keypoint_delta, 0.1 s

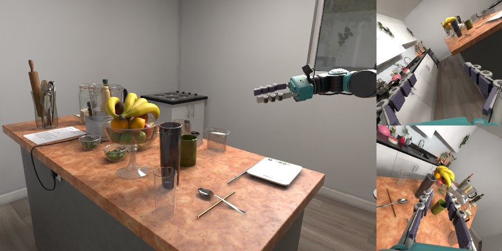R 258 120 871, -97 23 6, -4 -41 91, 35. L 436 334 75, -80 7 60, 58 36 73, 116. Camera 463, 1 26 96, 100 -3 0

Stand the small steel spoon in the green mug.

R467505495513529510504523485 L500500500500500500501500500
